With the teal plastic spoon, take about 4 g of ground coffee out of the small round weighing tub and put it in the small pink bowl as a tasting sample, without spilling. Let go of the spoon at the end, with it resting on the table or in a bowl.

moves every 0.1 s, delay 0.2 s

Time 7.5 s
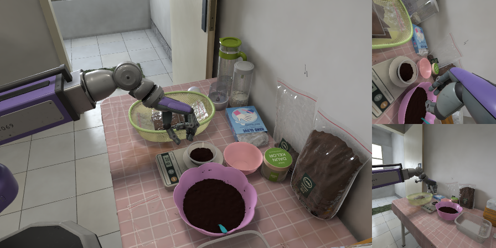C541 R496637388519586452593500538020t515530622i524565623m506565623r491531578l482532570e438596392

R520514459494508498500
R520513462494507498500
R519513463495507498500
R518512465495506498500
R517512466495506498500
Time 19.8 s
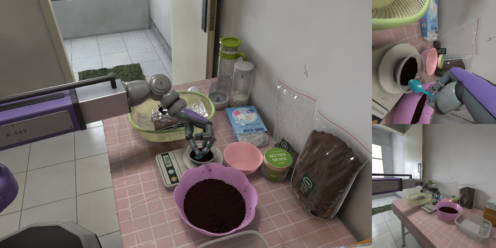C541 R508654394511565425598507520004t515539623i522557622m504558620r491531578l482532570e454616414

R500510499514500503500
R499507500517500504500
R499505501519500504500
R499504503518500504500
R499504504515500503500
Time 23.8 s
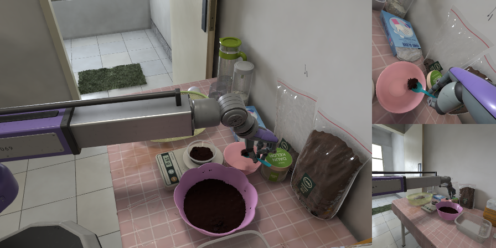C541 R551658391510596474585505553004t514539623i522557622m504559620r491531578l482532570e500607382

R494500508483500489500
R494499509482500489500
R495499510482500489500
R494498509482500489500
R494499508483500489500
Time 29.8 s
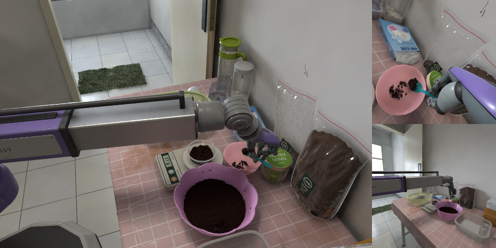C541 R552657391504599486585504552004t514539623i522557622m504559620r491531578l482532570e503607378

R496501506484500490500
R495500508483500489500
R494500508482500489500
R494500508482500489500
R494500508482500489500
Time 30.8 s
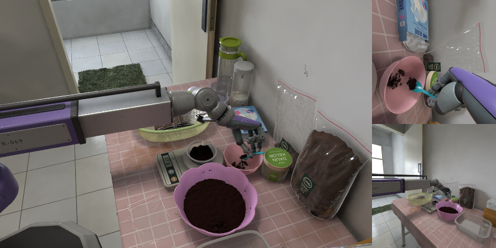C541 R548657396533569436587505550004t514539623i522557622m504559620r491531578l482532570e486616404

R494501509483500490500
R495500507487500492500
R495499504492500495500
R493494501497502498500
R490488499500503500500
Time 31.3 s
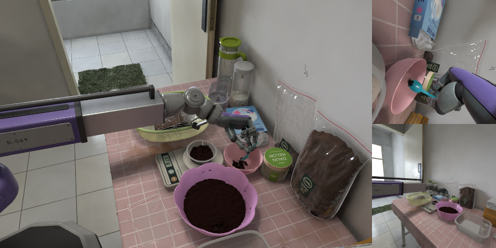C541 R546656400542544421587504549004t514539623i522557622m504559620r491531578l482532570e479627415

R485482497503504502500
R480478496505506503500
R473482495507508504500
R467487495508510504500
R461494494508511504500
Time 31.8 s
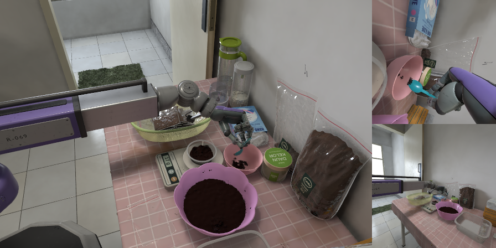C541 R539649399536547420590504543004t514539623i522557622m504559620r491531578l482532570e474621416

R458498493508512503500
R458502493508512503500
R462504494508511503500
R472505496506508502500
R483507497505505502500
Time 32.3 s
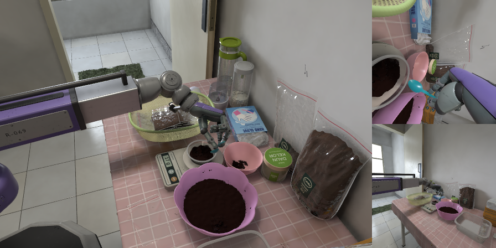C541 R519648396518560422596504526004t514539623i522557622m504559620r491531578l482532570e462614416

R492514498504503501500
R498519498503501501500
R500519499504500501500
R500514500507500502500
R499510501512500503500
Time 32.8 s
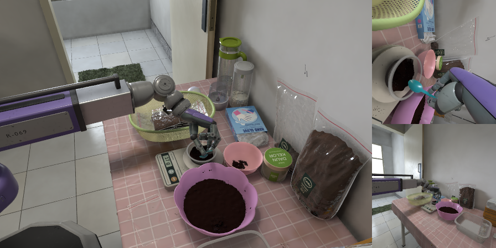C541 R513655395512566426598504520004t514539623i522557622m504559620r491531578l482532570e457616414

R499507502517500504500
R499505502518500504500
R499503503517500504500
R499504505515500503500
R498504506513500503500
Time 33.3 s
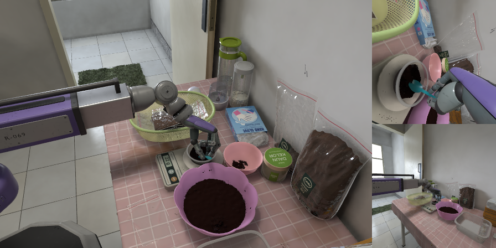C541 R512660397508582444598505521004t514539623i522557622m504559620r491531578l482532570e458616408

R498504507511500503500
R498502507510500503500
R498501506512500502500
R499499503514500503500
R500495499516500503500
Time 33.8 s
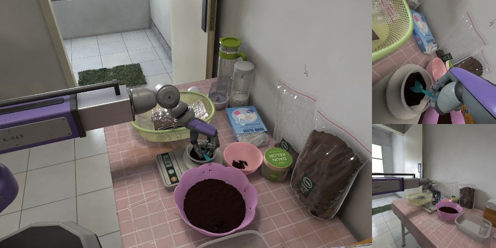C541 R511663401504593462597505522004t514539623i522557622m504559620r491531578l482532570e459614403

R501491495516500504500
R501487492515500503500
R503485490512500503500
R510488490508498502500
R520493491504496501500
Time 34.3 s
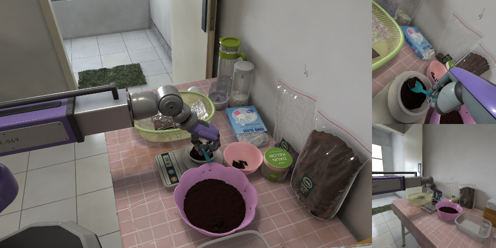C541 R512660400498599487597504524004t514539623i522557622m504559620r491531578l482532570e461610392

R531497492502494500500
R538497492501492500500
R542498492500490500500
R542499492500489500500
R541499492499490499500
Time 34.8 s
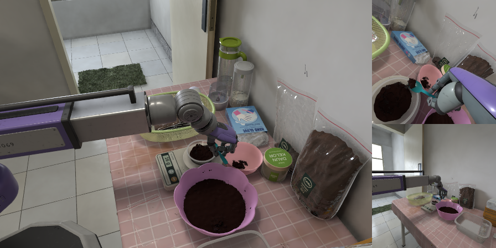C541 R525657396497600493594505533004t514539623i522557622m504559620r491531578l482532570e474607384

R538499493497491498500
R534499494496492497500
R530500495496493497500
R524500497497495497500
R517499498497496498500
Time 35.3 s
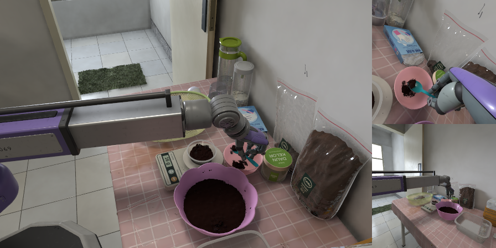C541 R545657392501599489588505548004t514539623i522557622m504559620r491531578l482532570e495606379

R509499499
R504499499499499499500
hold
hold
hold
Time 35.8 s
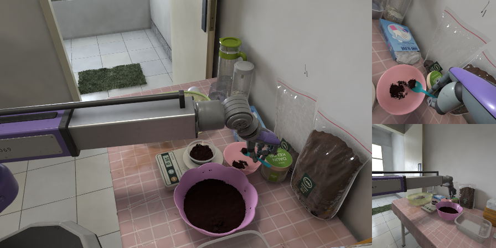C541 R551657391503599485585505552004t514539623i522557622m504559620r491531578l482532570e503607378

hold
hold
R499498501
hold
hold
R499499500
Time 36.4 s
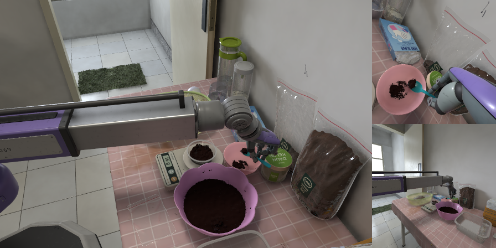C541 R551657391504599485585505552004t514539623i522557622m504559620r491531578l482532570e503607378

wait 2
R498500501495499497500
R497501503491499494500
R496501506486500492500
R496501506484501491500
R495501507483500490500
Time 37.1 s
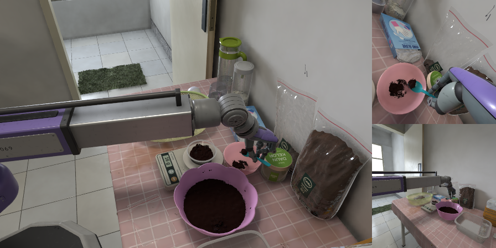C541 R551657392509597477585505553004t514539623i522557622m504559620r491531578l482532570e501607381

R495500507482500489500
R494500508482500489500
R494499509482500489500
R494499508483500489500
R494498509483500489500
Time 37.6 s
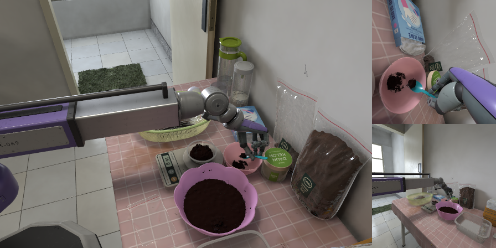C541 R549658394524583450586505550004t514539623i522557622m504559620r491531578l482532570e491612396

R494499509482500489500
R494499509482500489500
R494499509482500489500
R494500509483500490500
R495501507487500492500
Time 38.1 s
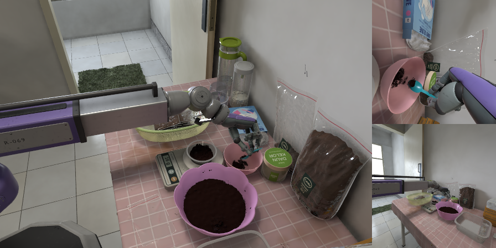C541 R547656398537558428587504549004t514539623i522557622m504559620r491531578l482532570e482620409

R497502504493500496500
R499504499501500501500
R501505496509500506500
R502506494515500509500
R503506494517500510500
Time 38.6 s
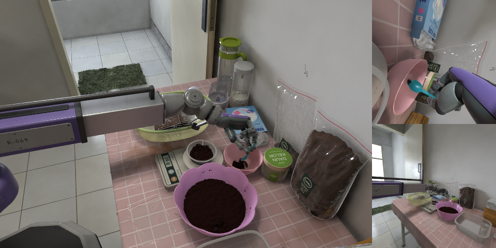C541 R546658400541546422587504549004t514539623i522557622m504559620r491531578l482532570e478628416

R503508495518500511500
R503509494518500511500
R502511496518500511500
R501512497517500510500
R501513498516500509500
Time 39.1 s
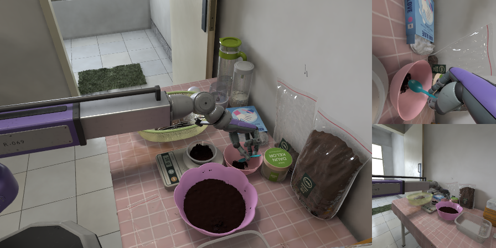C541 R547663397530574439587505550004t514539623i522557622m504559620r491531578l482532570e485621406

R501512498514500508500
R500510498511500506500
R500507498507500504500
R500504499504500503500
R500502500
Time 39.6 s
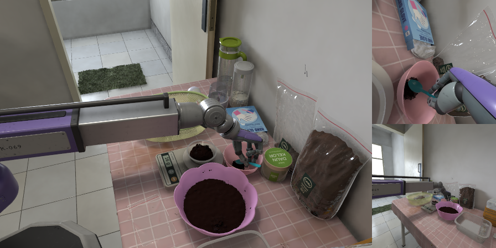C541 R547670397519589459586505551004t514539623i522557622m504559620r491531578l482532570e491621396

R499500500501500501500
R499499500501500500500
hold
hold
hold
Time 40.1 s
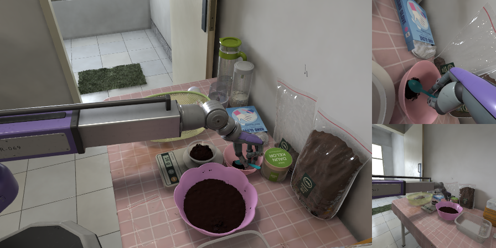C541 R547671397517591462586505551004t514539623i522557622m504559620r491531578l482532570e492621395

hold
hold
hold
hold
hold
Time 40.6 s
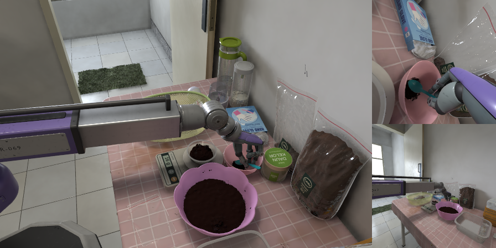C541 R548671397517591462586505551004t514539623i522557622m504559620r491531578l482532570e492621394

hold
hold
hold
hold
hold
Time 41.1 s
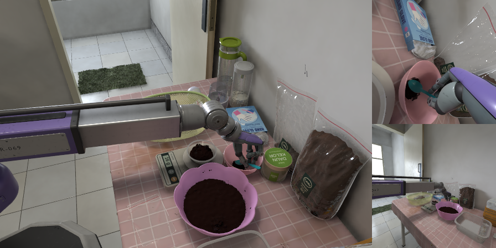C541 R548671397517591462586505551004t514539623i522557622m504559620r491531578l482532570e492621394

hold
hold
hold
hold
hold
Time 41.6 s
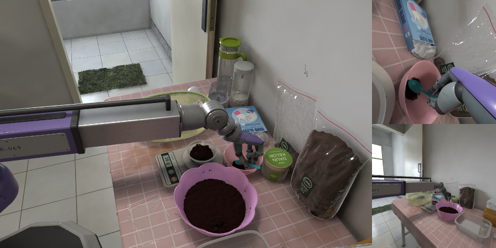C541 R548671397517591462586505551004t514539623i522557622m504559620r491531578l482532570e492621394

hold
hold
hold
hold
hold
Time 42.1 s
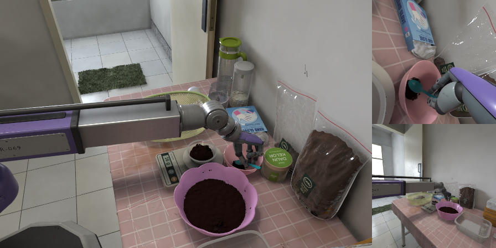C541 R548671397517591462586505551004t514539623i522557622m504559620r491531578l482532570e492621394

hold
Rt500505498i500498499m500498499
Rt500499500i500501500m500501500
hold
Rt500499500m500501500
